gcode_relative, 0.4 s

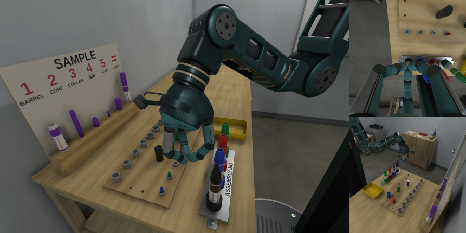R 375 268 154, -1 0 -100, -45 -89 1, 4, tips 0 -12 150, 9 5 150, -8 5 149. Base. Camera 289 520 406, 35 -79 -50, -93 -36 -6

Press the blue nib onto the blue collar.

G91 G1 X58.7 Y5.8 Z-64.9 A0.0 B0.0 C0.0 S16.0
